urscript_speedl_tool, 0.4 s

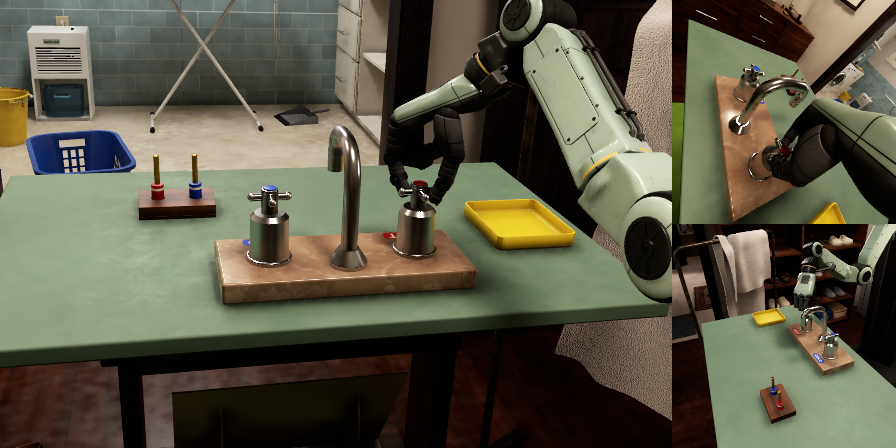R 130 354 983, 0 100 -1, -85 0 52, 13, tips 20 34 148, 20 79 150, 8 52 89, -13 48 79. Base. Camera 1278, 2 39 92, 100 -4 0

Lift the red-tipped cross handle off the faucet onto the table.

speedl(in_tool([0.001, 0.001, 0.006, 0.00, 0.00, 0.00]), a=5)
rq_move(241)
set_thumb([0.000, 0.013, 0.000])
set_index([0.001, -0.013, 0.000])
set_middle([0.000, 0.002, 0.001])
set_ring([0.000, 0.003, 0.002])
set_base([0.000, 0.000, 0.000])
